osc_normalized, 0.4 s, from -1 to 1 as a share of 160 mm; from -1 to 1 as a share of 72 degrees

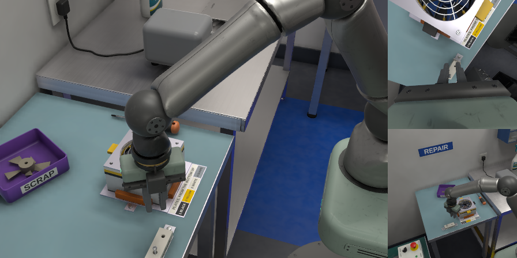R 453 348 885, 0 0 -100, -85 -53 0, 16. Base. Camera 191 894 1586, 24 -72 -65, -95 -32 0

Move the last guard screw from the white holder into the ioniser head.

[0.000, 0.000, 0.000, -0.001, -0.003, 0.620, 0.71, 0.000, 0.000, 0.000]
